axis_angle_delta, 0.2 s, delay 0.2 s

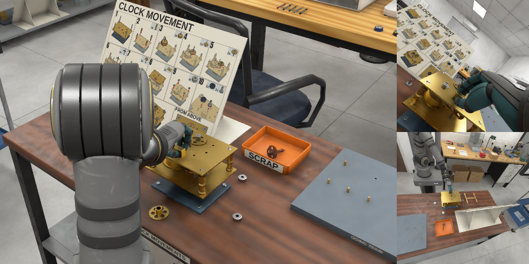R 418 219 128, 44 14 -88, 90 -3 44, 9, tips 12 32 103, 19 53 105, 6 53 105. Base. Camera -143 -296 702, 63 52 -57, 63 -78 -1

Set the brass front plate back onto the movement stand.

position: 0.0 0.1 -0.7; rotation: 0.01 0.97 0.24 2.1; gripper: 0.0; thumb: 0.3 1.8 -0.8; index: -0.1 -1.1 -0.4; middle: -0.1 -1.1 -0.5
